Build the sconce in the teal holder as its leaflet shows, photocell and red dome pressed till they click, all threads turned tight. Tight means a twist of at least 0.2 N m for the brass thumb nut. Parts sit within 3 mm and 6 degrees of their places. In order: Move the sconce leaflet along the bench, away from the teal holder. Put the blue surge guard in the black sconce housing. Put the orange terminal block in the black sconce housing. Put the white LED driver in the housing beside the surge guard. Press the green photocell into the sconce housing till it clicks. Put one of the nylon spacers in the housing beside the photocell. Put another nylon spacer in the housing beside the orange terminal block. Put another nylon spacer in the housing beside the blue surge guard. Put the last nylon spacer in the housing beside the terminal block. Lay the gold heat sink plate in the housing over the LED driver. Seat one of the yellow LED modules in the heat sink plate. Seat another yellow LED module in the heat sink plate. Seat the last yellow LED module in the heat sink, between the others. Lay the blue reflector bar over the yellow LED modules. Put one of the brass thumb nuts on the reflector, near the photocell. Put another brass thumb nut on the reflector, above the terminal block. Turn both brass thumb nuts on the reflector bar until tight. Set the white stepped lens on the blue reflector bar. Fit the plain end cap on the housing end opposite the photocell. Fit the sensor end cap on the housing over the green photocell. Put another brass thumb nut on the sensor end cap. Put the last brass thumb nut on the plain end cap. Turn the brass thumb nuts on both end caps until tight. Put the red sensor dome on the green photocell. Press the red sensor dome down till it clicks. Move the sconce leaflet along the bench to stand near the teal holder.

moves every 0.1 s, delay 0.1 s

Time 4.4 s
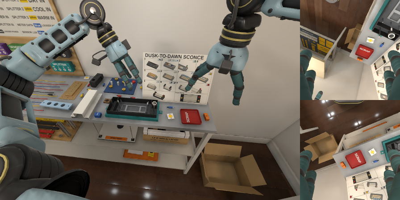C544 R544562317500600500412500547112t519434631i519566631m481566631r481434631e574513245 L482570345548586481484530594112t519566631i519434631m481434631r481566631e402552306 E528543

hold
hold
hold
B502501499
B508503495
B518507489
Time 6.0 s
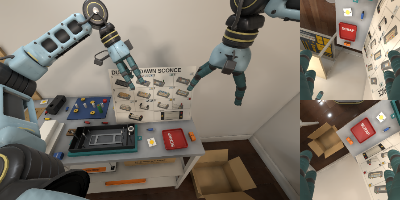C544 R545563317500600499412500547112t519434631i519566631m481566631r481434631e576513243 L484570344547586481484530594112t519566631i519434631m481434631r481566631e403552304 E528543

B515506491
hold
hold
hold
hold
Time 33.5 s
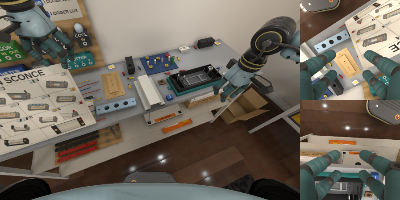C555 R569596317500600500409500459028t519478631i519522631m481522631r481478631e616537254 L429563323500600500402500517043t519529631i519471631m481471631r481529631e382538268 E500555

B527426527
B527426527
B527426527
B526427527
B526428527
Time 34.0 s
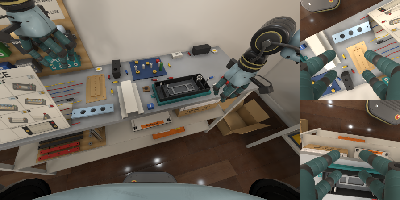C555 R569596317500600500409500459028t519478631i519522631m481522631r481478631e616537254 L429563323500600500402500517043t519529631i519471631m481471631r481529631e382537268 E500555

B525429527
B525430526
B525432525
B524434524
B523436524
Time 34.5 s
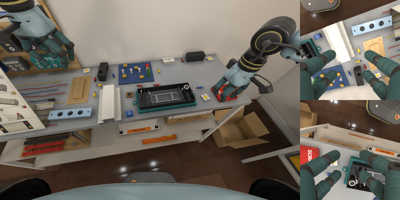C555 R569596317500600500409500459028t519478631i519522631m481522631r481478631e616537254 L429563323500600500402500517043t519529631i519471631m481471631r481529631e382538268 E500555

B522438523
B521441522
B519444521
B518447519
B517450518
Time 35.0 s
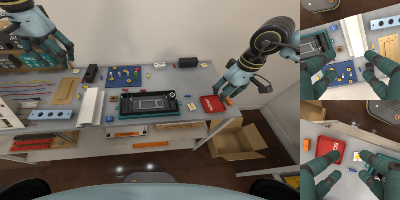C555 R568596317500600500409500459028t519478631i519522631m481522631r481478631e615536256 L428563324499600500402500517043t519529631i519471631m481471631r481529631e381538269 E500555

B516454517
B515457516
B514461515
B512465513
B510470511
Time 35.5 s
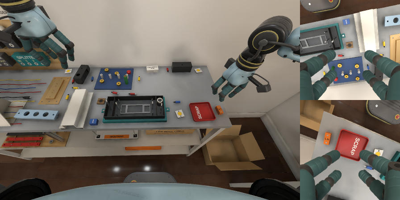C555 R568597318500600500409500459028t519478631i519522631m481522631r481478631e615536258 L428563324500600499402500517043t519529631i519471631m481471631r481529631e382538269 E500555

B509474510
B508478508
B506483506
B504487505
B503492503
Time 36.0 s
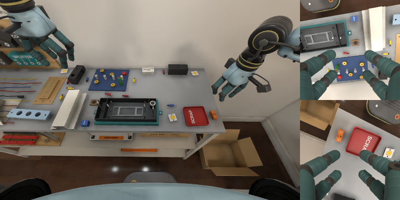C555 R568597318500600500409500459028t519478631i519522631m481522631r481478631e616536258 L428563324500600499402500517043t519529631i519471631m481471631r481529631e383538269 E500555

hold
hold
hold
R504513499500505500500e502510501 L497513496500499500500
R510529499500511500500e505515498 L496527493500498500500
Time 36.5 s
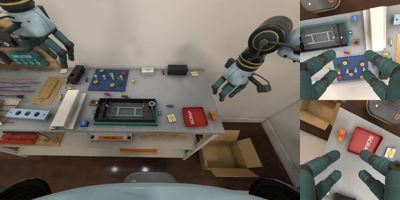C555 R568596318500600500409500459028t519478631i519522631m481522631r481478631e618536259 L428563325500600500402500517043t519529631i519471631m481471631r481529631e384538270 E500555

R516545498500517500500e507525497 L493543490500496500500
R519553498500520500500 L490552487500495500500
R518556498500520500500 L488560485500494500500
R516555498501517500500 L488565484500494499500
R511549498501512499500e502518501 L487567484500494499500
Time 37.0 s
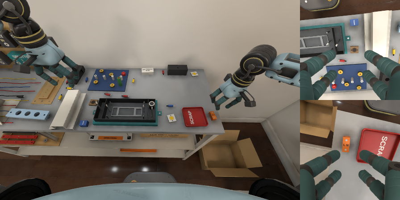C555 R575616318500600499402500483029t519478631i519522631m481522631r481478631e620544258 L424583320499600500401499511043t519529631i519471631m481471631r481529631e378545263 E500555

R506540498 L487568484500494499500
R502525498 L487567484500494500500
L488566484500494500500
R500503499 L490561486501495500500
L492555488501496500500
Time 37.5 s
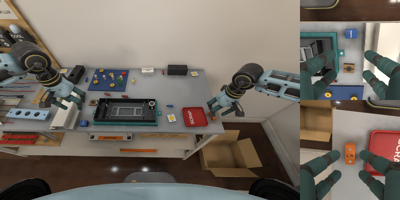C555 R577629318501600500400501490029t519478631i519522631m481522631r481478631e620550259 L419613314500600499400500502043t519529631i519471631m481471631r481529631e374553253 E500555

L495546492
L497536496
L499522498
hold
hold
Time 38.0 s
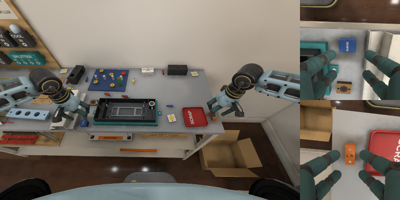C555 R577630318501600500400501490029t519478631i519522631m481522631r481478631e620550259 L417629312500600500400500499043t519529631i519471631m481471631r481529631e373557252 E500555

hold
hold
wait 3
L501499500
hold
hold
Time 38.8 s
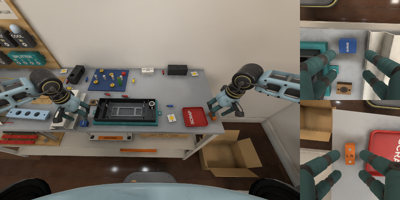C555 R577630318501600500400501490029t519478631i519522631m481522631r481478631e620550259 L417630312500600500400500499043t519529631i519471631m481471631r481529631e373557252 E500555

hold
hold
L501507500
L502514500
L502520500
L502521500e502502507
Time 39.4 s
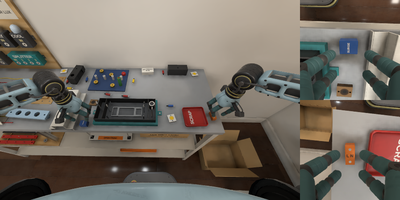C555 R577630318501600500400501490029t519478631i519522631m481522631r481478631e620550259 L418632312500600500400500499043t519529631i519471631m481471631r481529631e374557253 E500555

L501520499
L501516499
L501510499
L500505499500501500500
hold
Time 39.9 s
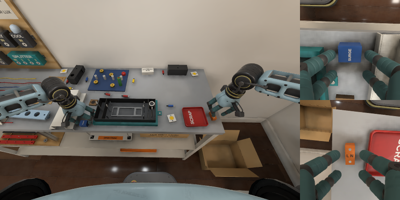C555 R577630318501600500400501490029t519478631i519522631m481522631r481478631e620550259 L418640312500600500400500499043t519529631i519471631m481471631r481529631e374559255 E500555

hold
hold
Lt500494500i500506500m500505500r500494500
Lt500498500i500502500m500502500r500498500
Lt500495499i500509498m500509498r500491498
Lt500495500i500505500m500505500r500495500
